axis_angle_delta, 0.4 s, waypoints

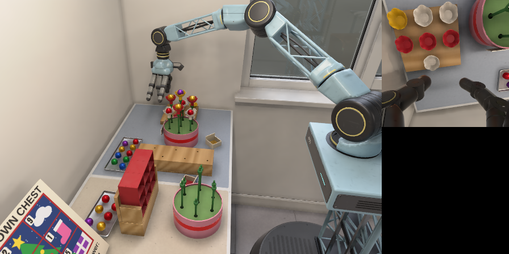R 807 -434 160, 0 6 -100, 15 99 6, 52, tips 0 -39 176, 30 124 157, 0 37 178, -30 123 159. Base. Camera 473 820 786, 13 -83 -54, -99 -16 0

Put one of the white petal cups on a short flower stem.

position: -1.1 -3.3 -6.3; rotation: -0.09 -0.04 1.00 16.2; gripper: 5.2; thumb: 0.0 0.0 0.0; index: 0.0 0.1 0.0; middle: 0.0 0.0 0.0; ring: 0.0 0.3 -0.2
